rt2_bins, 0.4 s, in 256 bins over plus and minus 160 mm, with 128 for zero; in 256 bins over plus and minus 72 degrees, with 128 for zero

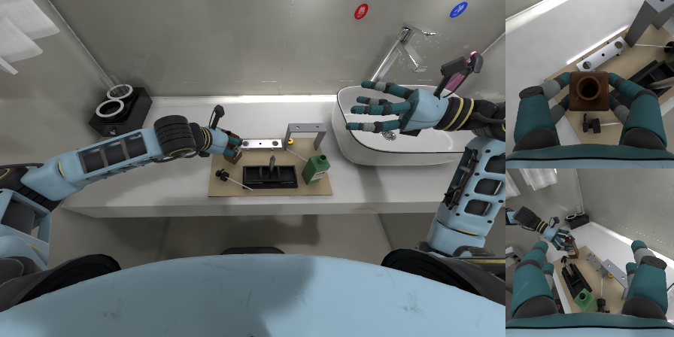R 432 -250 308, 49 84 -23, 84 -53 -14, 112, tips 19 -66 131, 19 66 131, -19 66 131, -19 -66 131. L 470 67 136, 55 -38 -74, -58 -82 0, 43, tips 19 29 130, 19 -31 131, -19 -30 131, -19 29 131. Camera 120 -2 564, 50 -1 -86, -2 -100 0

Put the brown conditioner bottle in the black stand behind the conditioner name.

0 128 128 128 128 128 128 0 128 128 128 128 128 128 128 128 128 128 128 128 94 92 136 128 128 76 190 128 128 128 128 128 128 128 128 128 128 128 128
